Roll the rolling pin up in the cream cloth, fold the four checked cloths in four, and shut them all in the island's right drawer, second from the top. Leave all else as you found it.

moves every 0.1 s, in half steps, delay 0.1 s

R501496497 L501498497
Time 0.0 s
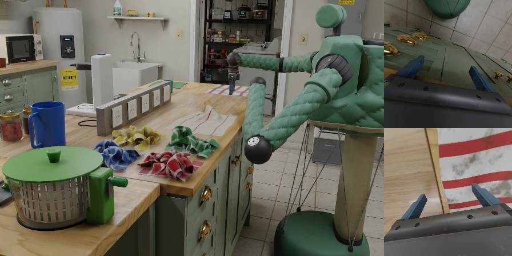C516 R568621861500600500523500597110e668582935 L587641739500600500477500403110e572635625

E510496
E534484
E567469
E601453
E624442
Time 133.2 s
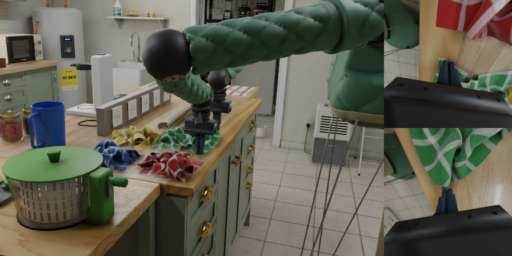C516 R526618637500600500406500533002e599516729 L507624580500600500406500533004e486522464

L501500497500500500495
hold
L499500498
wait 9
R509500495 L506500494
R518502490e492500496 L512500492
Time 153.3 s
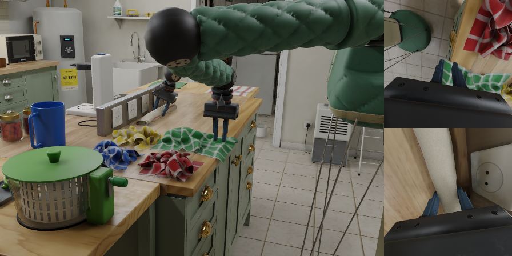C516 R459621714467594511411466530042e593517726 L524605561500600500406500533020e490511446

R501500497500500500510
hold
R503498497500500500504
hold
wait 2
R501494497500500500504
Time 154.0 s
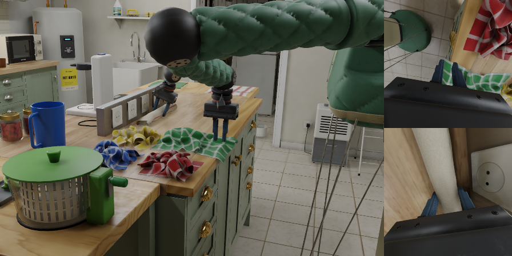C516 R459621714467594511411466530046e593517726 L523605561500600500406500533020e490511446

hold
hold
hold
R503496497502500499508
hold
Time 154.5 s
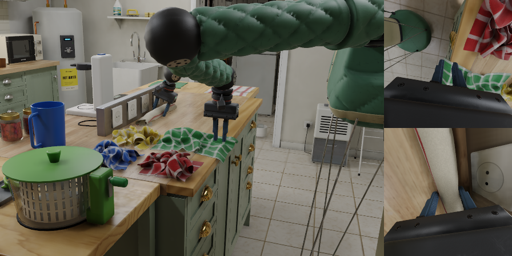C516 R459621714467594511411466530050e593517726 L524605561500600500406500533020e490511446

R501494497500500500508
hold
R504492499
R505484496
R507474496e490494495
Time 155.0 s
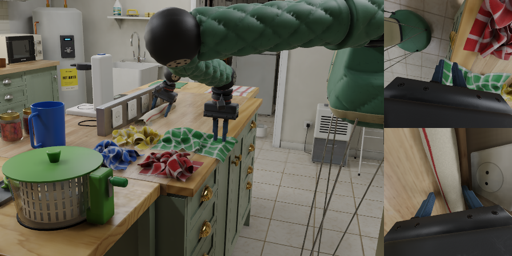C516 R459620714468594511411466530066e593517726 L524605561500600500406500533020e490511446

R511462494e493486498
R516452492
R520440491
R522436490
R514458491
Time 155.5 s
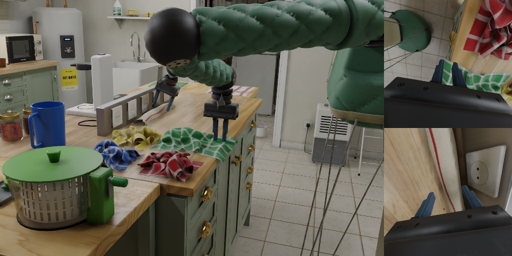C516 R463609713468594511411466530066e599510729 L524605561500600500406500533020e490511446

R507482496
hold
hold
R533488466501494504497e510498505 L502498493504506505500
R568478432500488506495e540490518 L505498490508512510504
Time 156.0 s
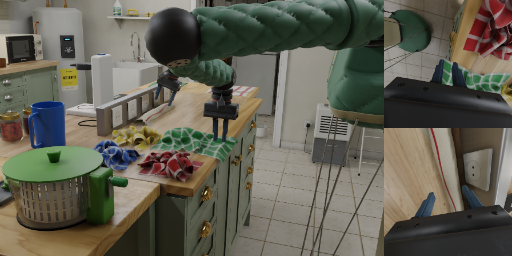C516 R464606712468594511411466530066e599509730 L523605561500600500406500533020e490512446

R584474418500486506500e547492520 L508496487509514514500
R584476418500486506500e544498517 L511496488509514514505
R578480420500488506500e534500512 L507498489508514512500
R573484424500488506496 L504500492510514511500
R570488427499486504500 L502502493510512511500
